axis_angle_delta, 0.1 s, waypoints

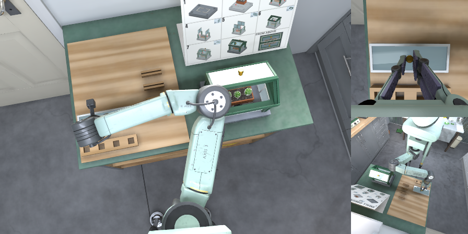R 582 269 46, 34 4 -94, 12 -99 0, 15. Base. Camera 354 26 1035, 22 -2 -98, -7 -100 1

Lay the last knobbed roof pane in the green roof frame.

position: 0.0 -0.4 1.2; rotation: 0.42 0.69 -0.59 0.8; gripper: 0.9
base: 0.0 0.0 0.0
